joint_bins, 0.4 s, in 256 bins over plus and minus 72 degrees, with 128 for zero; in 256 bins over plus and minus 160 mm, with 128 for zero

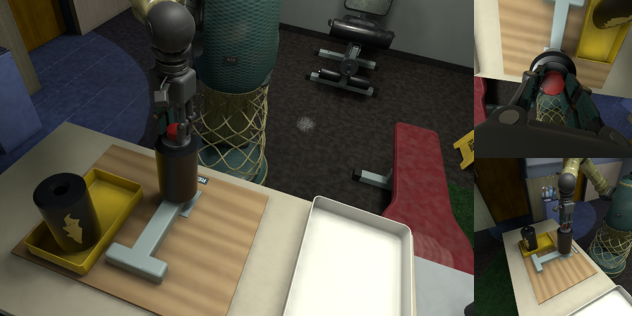R joints 135 17 44 75 140 80 58, 847 -91 287, 0 0 -100, -39 -92 0, 39. Torso joints 537. Camera 1414 43 778, -71 2 -71, -7 99 9

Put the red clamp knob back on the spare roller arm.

135 120 112 128 144 122 197 68 128
